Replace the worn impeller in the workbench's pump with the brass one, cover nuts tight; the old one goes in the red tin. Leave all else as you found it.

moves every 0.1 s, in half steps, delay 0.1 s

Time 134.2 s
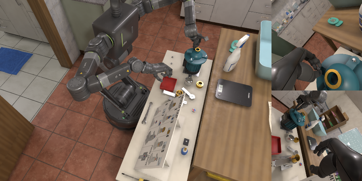C556 R532730426543588481583469546035t515522624i523572626m506572625r490540566l479539559e423696387 L595752512500600500445500417004t515463625i524445625m506444625r490458558l478459553e575683566

L501500504500424500500
L499500504500460500500
L499500504
hold
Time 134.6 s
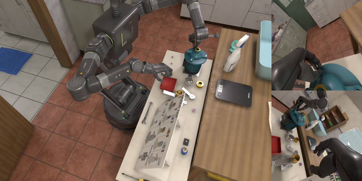C556 R532730426543588482583469546035t515522624i523572626m506572625r490540566l479539559e423696387 L596752512500600500496500400004t515463625i524445625m506444625r490458558l478459553e575681557

hold
L500500502500506502500t501496499i500502500m500501500
L500498502500518502500t500499500i500501500
L500496502500554500500t500501500i500499500m500499500e495482519
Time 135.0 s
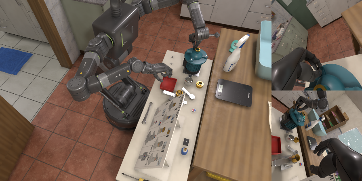C556 R532730426543588482583469546035t515522624i523572626m506572625r490540566l479539559e423696387 L596752512500600500497500400004t515463625i524445625m506444625r490458558l478459553e575681557

L500496502498594500500t500502500i500498500m500498500
L500496502498618500500t500502500i500497500m500497500e491472559
L500496502500626500500t500503500i500497500m500497500
L498496502500626500500t500506500i500494500m500494500r500500502l500500502
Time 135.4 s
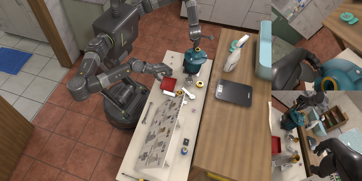C556 R532730426543588482583469546035t515522624i523572626m506572625r490540566l479539559e423696387 L596752512500600500449500414008t515465625i524443625m506442625r490458558l478459553e574678564

L496498501500626500500t500505500r500501504
L498498502500624500500t500503500i500496500m501497500e486536623
L498498502500624500500l500500502
L499500504498622500500r500500502e468546627
